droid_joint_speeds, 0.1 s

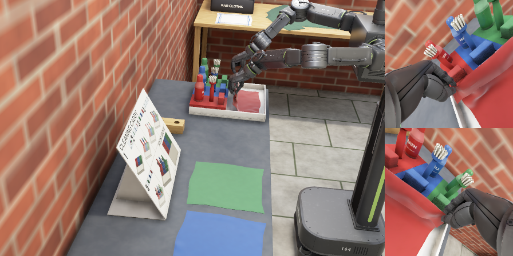R joints 97 27 -117 86 55 -51 79, 641 -109 112, 5 0 -100, 100 -1 5, 0, tips 14 31 104, 19 44 105, 6 41 106, -8 36 47, -18 36 43. L joints 97 28 -117 86 55 -50 78, 643 114 112, 5 0 -100, -100 1 -5, 0, tips 13 -32 103, 20 -42 105, 4 -39 104, -8 -36 47, -18 -35 43. Torso joints 761. Base. Camera 644 2000 996, 8 -86 -50, -99 -12 4

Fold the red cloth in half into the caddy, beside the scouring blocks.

[0.00, 0.00, 0.00, 0.00, 0.00, 0.00, 0.00, 1.00, 0.000, 0.000, 0.000, 0.000, 0.000, 0.000, 0.000, 0.000, 0.000, 0.000, 0.000, 0.000, 0.000, 0.000, 0.000, 0.00, 0.00, 0.00, 0.00, 0.00, 0.00, 0.00, 1.00, 0.000, 0.000, 0.000, 0.000, 0.000, 0.000, 0.000, 0.000, 0.000, 0.000, 0.000, 0.000, 0.000, 0.000, 0.000, 0.000, 0.000, 0.000, 0.00]
